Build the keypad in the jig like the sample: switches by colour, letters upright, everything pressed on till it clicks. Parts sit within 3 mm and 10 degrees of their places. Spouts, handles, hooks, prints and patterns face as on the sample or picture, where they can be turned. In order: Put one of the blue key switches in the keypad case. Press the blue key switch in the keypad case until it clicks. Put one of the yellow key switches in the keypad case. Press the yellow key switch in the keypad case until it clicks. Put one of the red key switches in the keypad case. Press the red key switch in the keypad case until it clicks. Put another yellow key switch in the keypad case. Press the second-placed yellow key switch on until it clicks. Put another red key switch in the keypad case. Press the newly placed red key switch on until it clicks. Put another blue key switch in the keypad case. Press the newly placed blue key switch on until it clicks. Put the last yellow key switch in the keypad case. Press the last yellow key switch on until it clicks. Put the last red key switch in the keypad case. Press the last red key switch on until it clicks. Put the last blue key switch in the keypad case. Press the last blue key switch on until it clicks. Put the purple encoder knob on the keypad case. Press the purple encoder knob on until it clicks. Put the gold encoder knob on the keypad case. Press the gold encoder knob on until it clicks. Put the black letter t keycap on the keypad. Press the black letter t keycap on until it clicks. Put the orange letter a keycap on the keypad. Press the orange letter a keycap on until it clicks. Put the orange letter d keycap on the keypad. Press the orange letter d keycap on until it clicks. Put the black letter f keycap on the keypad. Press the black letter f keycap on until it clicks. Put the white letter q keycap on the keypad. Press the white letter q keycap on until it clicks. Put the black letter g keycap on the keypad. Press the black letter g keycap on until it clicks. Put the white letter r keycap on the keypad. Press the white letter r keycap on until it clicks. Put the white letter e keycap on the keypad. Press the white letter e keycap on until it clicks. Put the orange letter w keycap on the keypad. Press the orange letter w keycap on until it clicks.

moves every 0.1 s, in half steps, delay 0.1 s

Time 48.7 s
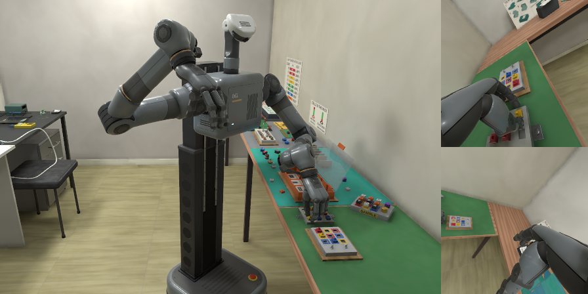C520 R488553449500600501574501433096t517487622i529606623m506607625r482607621e415567499 L581654501500600499462501593009t517472624i525436625m506456574r487460566e598615611

Lt499500500
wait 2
Lt500494500i500506500
hold
Lt500494500i499506500
